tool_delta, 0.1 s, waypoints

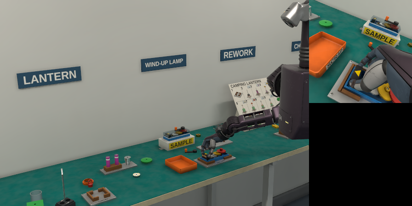R 225 691 1658, -35 91 -23, -54 1 84, 19, tips 13 17 104, 13 61 105, 5 38 53, -8 36 47, -18 35 43. Base. Camera 737, -1 25 97, 100 3 0

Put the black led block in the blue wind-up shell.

R503500493500500500485t501514497i501486497r500500500l501499501 B499500500
